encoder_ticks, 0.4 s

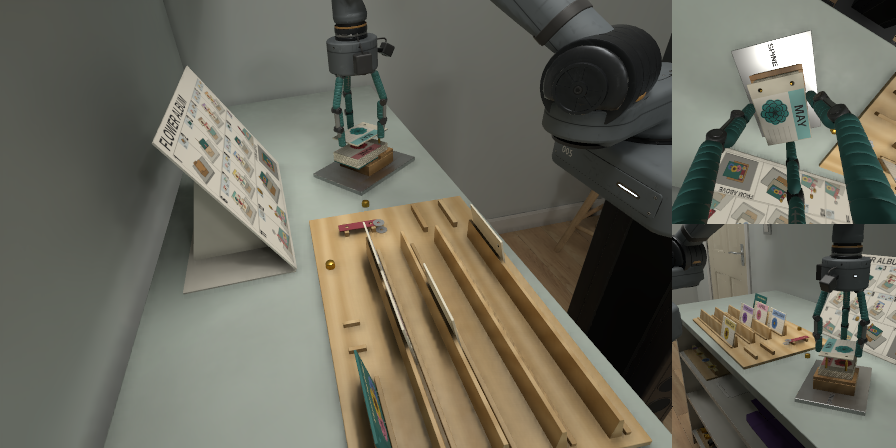R joints -20 79 44 72 -21 75 -146, 444 -329 98, 0 0 -100, -92 40 0, 87. Torso joints 747. Camera 606 514 461, -9 -81 -58, -98 17 -9
1818,2941,2551,2871,1810,2897,391,87,747

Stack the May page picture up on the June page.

1810,2950,2577,2877,1825,2860,397,76,747
